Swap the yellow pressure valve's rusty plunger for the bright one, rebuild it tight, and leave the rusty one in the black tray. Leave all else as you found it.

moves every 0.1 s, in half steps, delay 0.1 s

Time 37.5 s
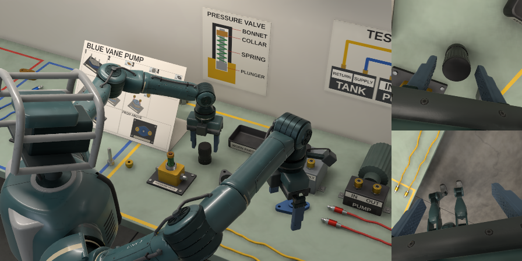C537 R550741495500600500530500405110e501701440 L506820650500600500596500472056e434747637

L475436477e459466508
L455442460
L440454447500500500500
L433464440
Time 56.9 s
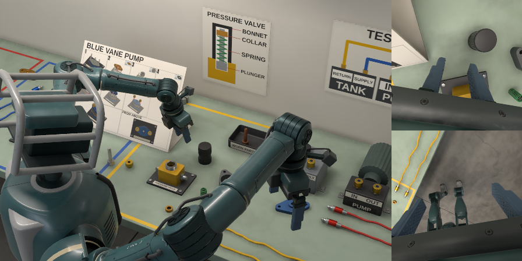C537 R550741495500600500530500405110e501701441 L483813650519597515562500422038e394750640

L388500484490500512500
L387500488490500512500
L386500493492500512500e411542459
L385500494492500512500
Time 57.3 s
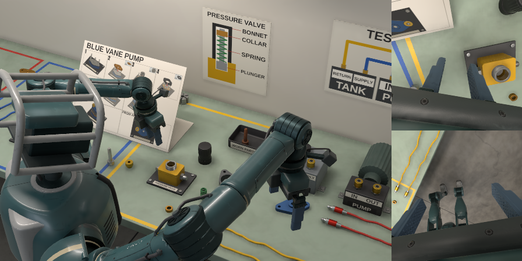C537 R550741495500600500530500405110e501701441 L456813647510599508562500422038e375758633

L385500494490500512500
L387502494490500512500e427528446
L396506496492498512500e437526447
L422516497495500509500e457520458
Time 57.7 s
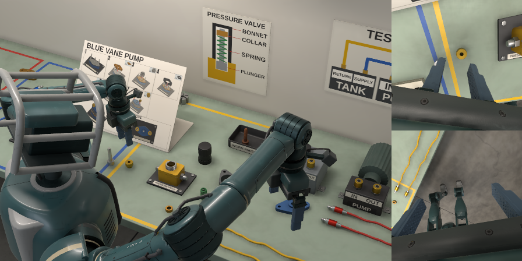C537 R550741495500600500530500405110e501701440 L435813646504600502562499422038e359765621

L450520497496500505500
L474514499
L492506501
hold
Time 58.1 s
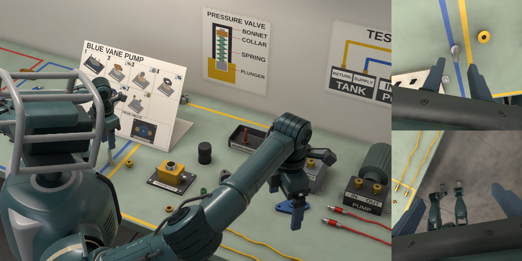C537 R550741495500600500530500405110e501701440 L426816646501600500563499422038e355767617

hold
hold
hold
L502522501
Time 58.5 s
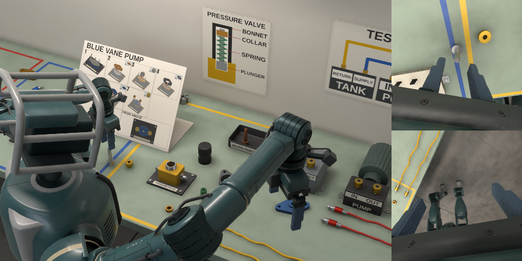C537 R550741495500600500530500405110e501701440 L426816646501600500563499422038e355767617

L502544501
L502550504
L502544504
L502526501
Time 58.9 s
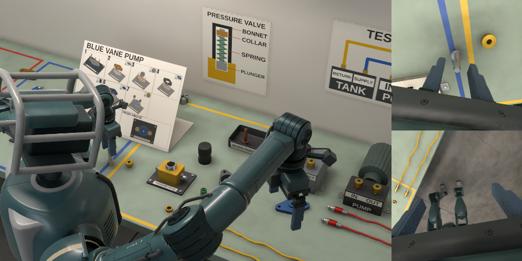C537 R550741495500600500530500405110e501701440 L426827646500600499563499422038e356766618

Le501508498
L500500500
L500500500500500500462
hold
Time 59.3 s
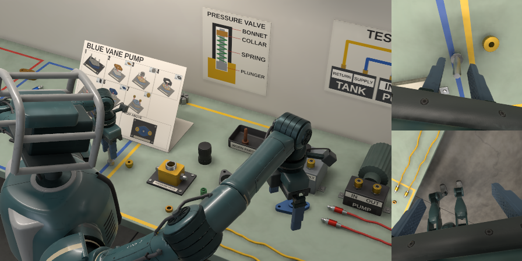C537 R550741495500600500530500405110e501701440 L426827647500600500563500422030e356767618

hold
hold
hold
hold
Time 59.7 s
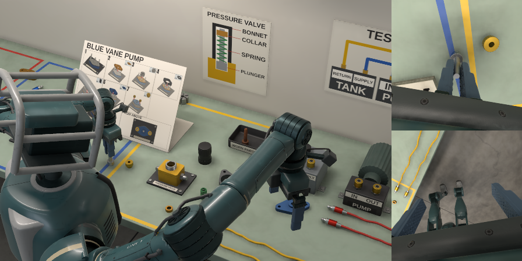C537 R550741495500600500530500405110e501701440 L426827647500600500563500422011e356767618

L500496500
L500476500
L500452500
L507432498
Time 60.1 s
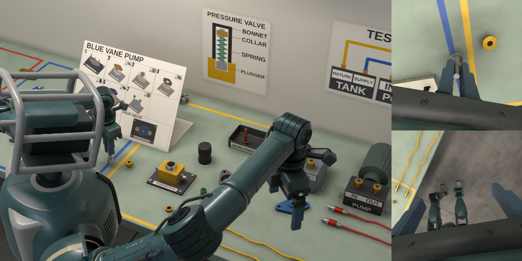C537 R550741495500600500530500405110e501701440 L426822647501600500563499422011e356766618

L516422493e512498513
L541424485e534494531
L563438478e551482545
L581462472e563474553
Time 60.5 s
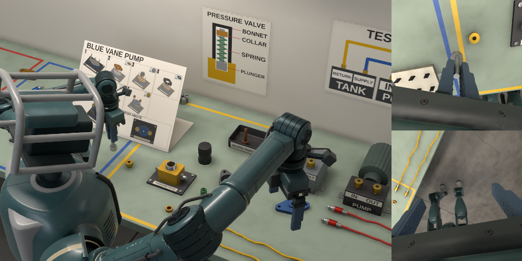C537 R550741495500600500530500405110e501701440 L436806643500600500563500422011e362764624

L591482467
L593494464
L593498464
L595500465
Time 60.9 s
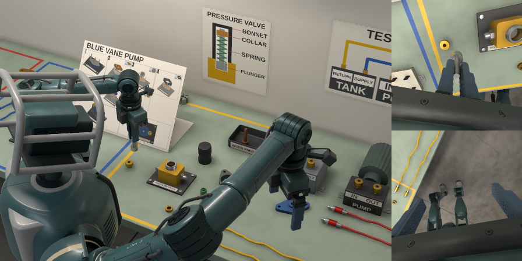C537 R550741495500600500530500405110e501701441 L456804635500600500563500422011e378756635

L595498465
L591502467
L581506469
L561512478
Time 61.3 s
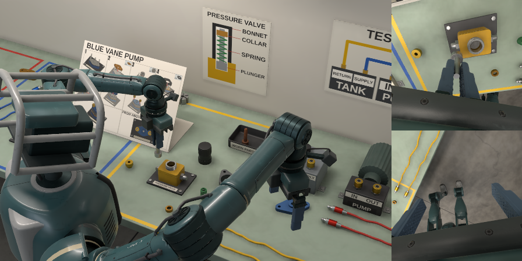C537 R550741495500600500530500405110e501701441 L474805628500600500563500422011e398748640

L539518485
L518512494
hold
L500498500
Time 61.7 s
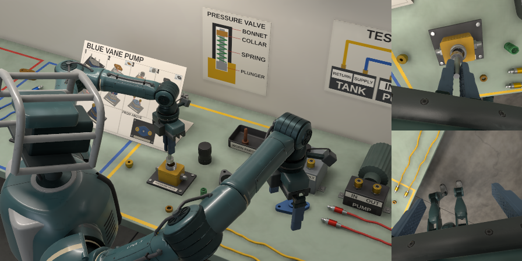C537 R550741495500600500530500405110e501701441 L478807627500600500563500422011e403747641

hold
L500500500
L501508498
L501516496
L501524496
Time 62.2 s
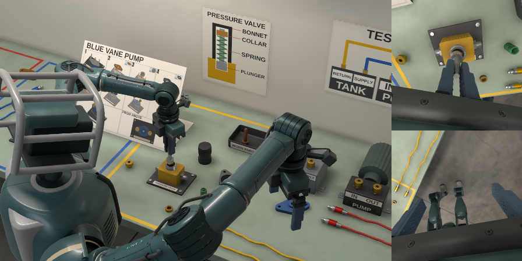C537 R550741495500600500530500405110e501701441 L478809626500600500563500422011e404747641

L501528498e506496500
L498528499
L498520499
L498512499
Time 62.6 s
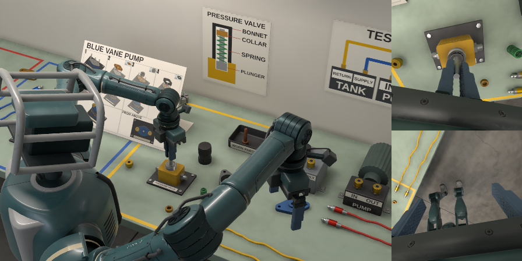C537 R550741495500600500530500405110e501700440 L479814626501600500563500422011e405747641

hold
hold
hold
L498500499500500500519
hold
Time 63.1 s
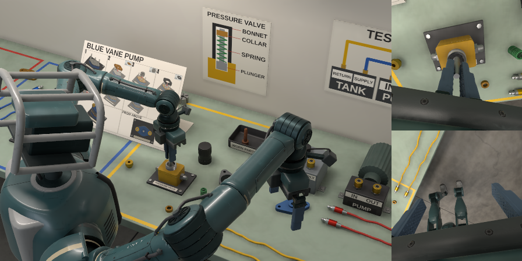C537 R550741495500600500530500405110e501700440 L478815626501600500563500422015e405747641

hold
hold
hold
hold
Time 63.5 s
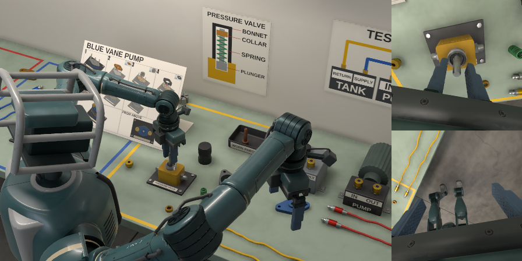C537 R550741495500600500530500405110e501700440 L478815626500600500563500422030e405747641

L500494500
L500482500
L500470500
L500460500
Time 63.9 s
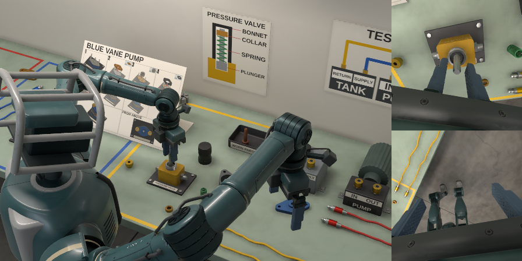C537 R550741495500600500530500405110e501700440 L478811626500600500563500422030e404747641

L512462492500500500510
L535476474
L556494458
L568512447
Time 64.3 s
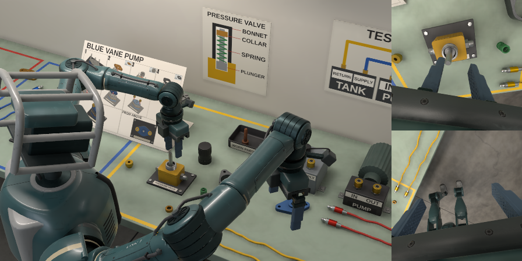C537 R550741495500600500530500405110e501700440 L487807620500600500563500422040e411744641

L572526443e591480488
L572534440
L565542448
L553554456
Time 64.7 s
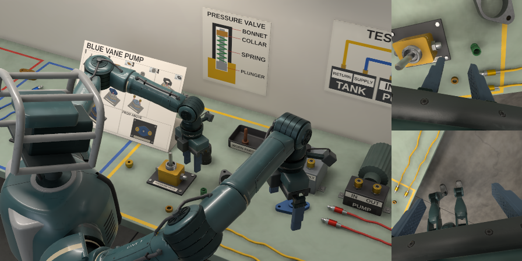C537 R550741495500600500530500405110e501701440 L501815608500600500563500422040e431742637

L537556471
L519550484
L507534495
hold
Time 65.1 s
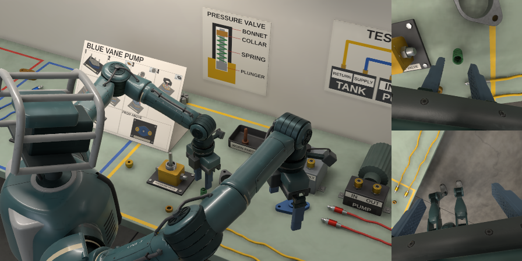C537 R550741495500600500530500405110e501701440 L505824605500600500563500422040e439746635

hold
hold
hold
L500518500
L500536497
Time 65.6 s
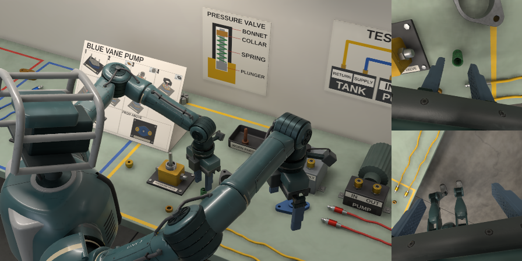C537 R550741495500600500530500405110e501701440 L505825605501600500563500422040e439747635

L500544497
L501536498
L498522499
hold
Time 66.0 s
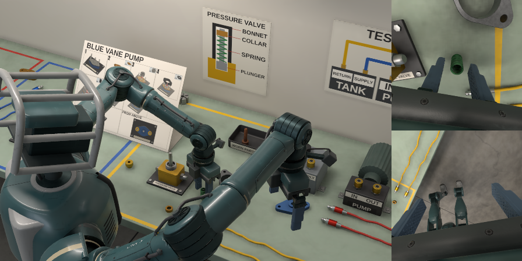C537 R550741495500600500530500405110e501701440 L505832604500600500563500422040e441750634

hold
L499500502500500500460
hold
hold
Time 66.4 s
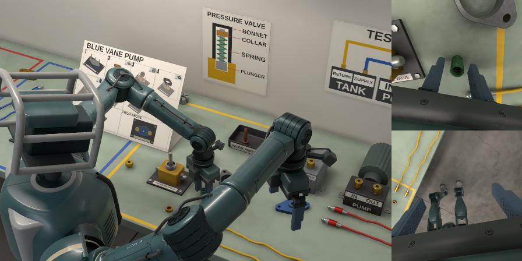C537 R550741495500600500530500405110e501701440 L505833604501600500563500422025e440750634

hold
hold
hold
L500496500
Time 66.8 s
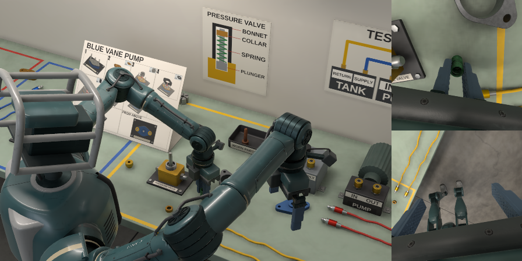C537 R550741495500600500530500405110e501701440 L505833604500600500563500422019e440750634

L500476500e501482498
L500450500
L499424502
L492408506
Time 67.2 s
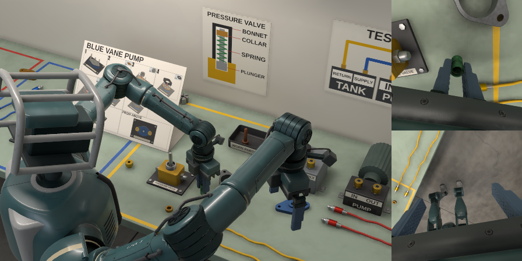C537 R550741495500600500530500405110e501701440 L504823604501600500563500422019e438745635

L479402519
L462408533
L442428547
L426450560
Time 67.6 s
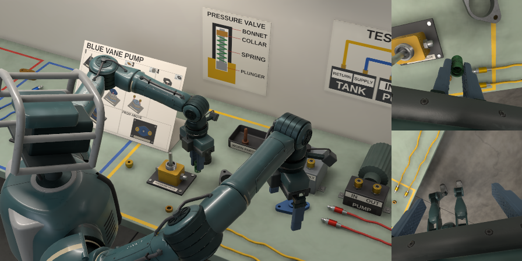C537 R550741495500600500530500405110e501701440 L494803613501600500563499422019e426741638

L420470566e401508515
L422484565
L437502549
L459512533
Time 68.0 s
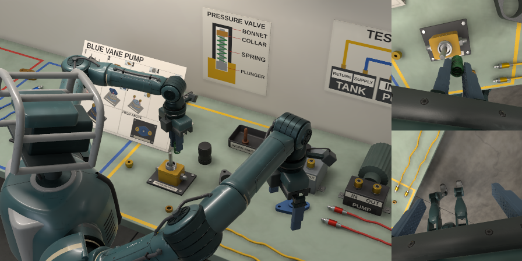C537 R550741495500600500530500405110e501701440 L480800625501600500563499422019e406744641

L481510516
L495504503
L500502500
hold
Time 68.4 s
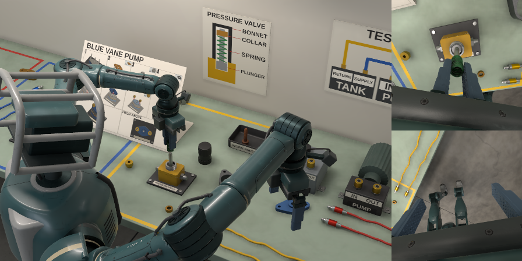C537 R550741495500600500530500405110e501701440 L478801626500600500563500422019e404745641

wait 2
L500510500
L502522501
L499536502
L500542500
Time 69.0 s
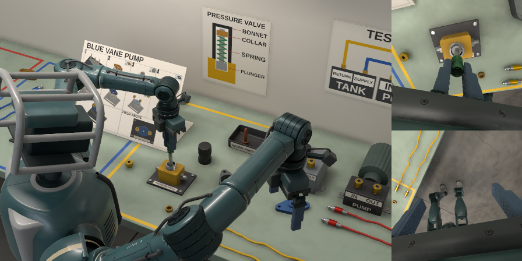C537 R550741495500600500530500405110e501701440 L479806626500600500563500422019e404746641

L500546500
L500546500
L500540500
L500528500
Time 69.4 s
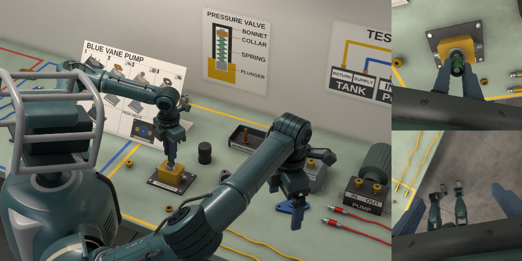C537 R550741495500600500530500405110e501701440 L478815626500600500563500422019e405748641

L500514500
hold
hold
hold
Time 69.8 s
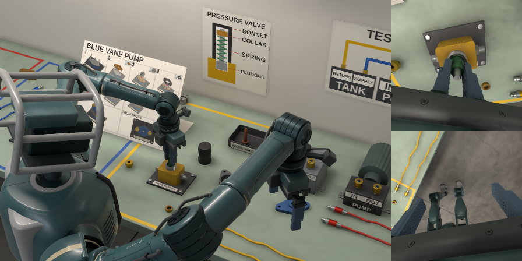C537 R550741495500600500530500405110e501700440 L478817626501600500563500422019e405748641

L500504500499500502517
hold
hold
hold
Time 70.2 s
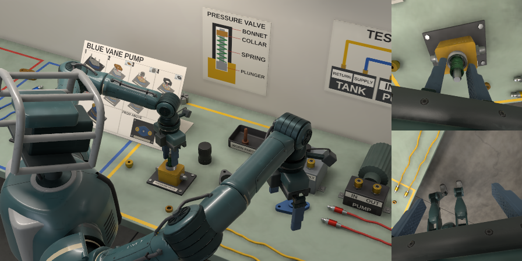C537 R550741495500600500530500405110e501701440 L478817626500600500563500422036e405748641

L500490500
L502478501
L502462501
L500450500
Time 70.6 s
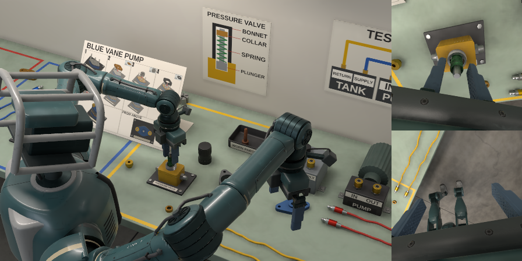C537 R550741495500600500530500405110e501701440 L479813626500600500563500422036e405748641

L500454479500500500508
L500474445e511486499
L500498416e523486501
L500516401e540488500
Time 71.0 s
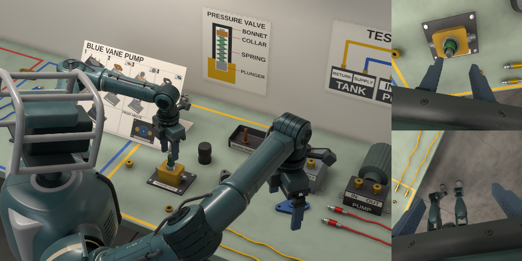C537 R550741495500600500530500405110e501701440 L478807616500600500563500422044e407745641

L500534398e551490499
L499550405
L499566421
L499580442498500499500
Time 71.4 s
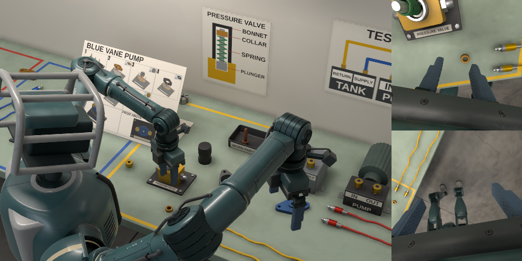C537 R550741495500600500530500405110e501701441 L478819595500600500563501422044e419745640

L500580466
L499566486
L500540497
L500518500
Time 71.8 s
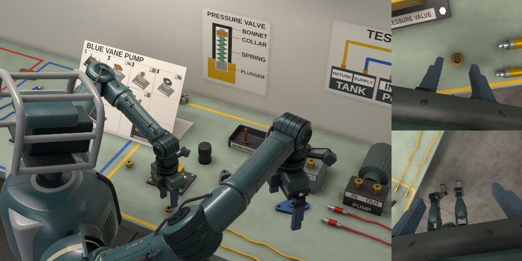C537 R550741495500600500530500405110e501701441 L478831592500600500563500422044e425749639

hold
hold
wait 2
L500512500
L500524497
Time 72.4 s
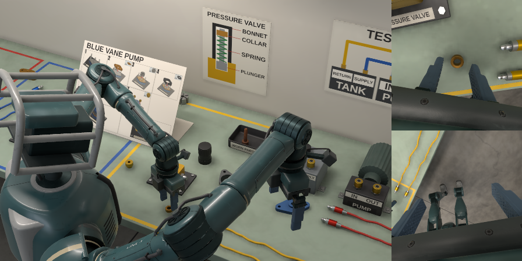C537 R550741495500600500530500405110e501701441 L478832592500600500563500422044e426750639

L500528497
L498524499
L498514499
hold
